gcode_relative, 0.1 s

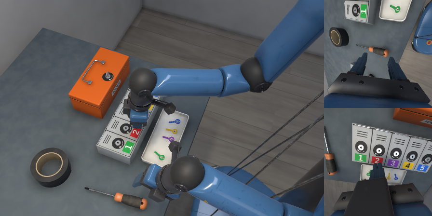R 494 -20 113, 10 0 -99, 26 -96 3, 1. L 398 175 133, 42 -6 -90, -90 7 -43, 60. Camera 303 460 992, 13 -53 -84, -96 -27 3

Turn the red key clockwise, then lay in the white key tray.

T1 G91 G1 X-19.0 Y-0.9 Z-7.3 A-2.2 B-2.5 C10.6 S0.0
